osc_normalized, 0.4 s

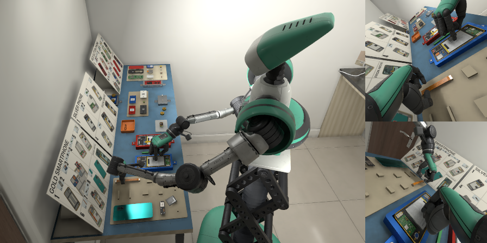R 471 42 883, 18 31 -93, 69 64 34, 0, tips 21 44 80, 17 46 124, 6 44 74, -10 40 66, -22 39 59. L 574 203 878, 0 0 -100, -44 90 0, 8, tips 17 -31 106, 18 -64 108, 6 -44 74, -10 -40 66, -21 -39 59. Base. Camera 88 1031 1941, 19 -76 -62, -97 -26 2

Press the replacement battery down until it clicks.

[-0.001, -0.002, -0.043, 0.000, 0.000, 0.000, 1.00, 0.000, 0.000, 0.000, 0.000, 0.000, 0.000, 0.000, 0.000, 0.000, 0.000, 0.000, 0.000, 0.000, 0.000, 0.000, 0.000, 0.000, 0.000, 0.000, 0.000, 0.000, 0.82, 0.000, 0.000, 0.000, 0.000, 0.000, 0.000, 0.000, 0.000, 0.000, 0.000, 0.000, 0.000, 0.000, 0.000, 0.000, 0.000, 0.000, 0.000]
